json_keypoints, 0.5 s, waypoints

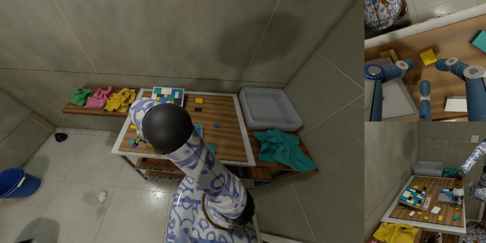R 332 383 65, -1 -1 -100, 71 71 -1, 38, tips 0 -27 145, 23 14 145, -23 13 145. Base. Head 6 53. Camera 14 159 703, 60 6 -80, 11 -99 0
{"arm": {"points": [332.9, 384.0, 184.9, 311.4, 362.7, 65.3, 351.9, 403.5, 64.6], "thumb": [0.0, -26.8, 145.4], "index": [22.8, 13.6, 145.2], "middle": [-23.4, 13.3, 145.2]}, "base": [0.0, 0.0, 0.000], "head": [0.105, 0.922]}

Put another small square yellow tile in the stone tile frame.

{"arm": {"points": [323.5, 402.9, 172.7, 302.6, 382.1, 52.4, 347.9, 424.2, 53.1], "thumb": [0.0, -29.2, 147.0], "index": [25.0, 14.1, 147.0], "middle": [-24.9, 14.7, 146.7]}, "base": [0.1, 0.2, 0.000]}
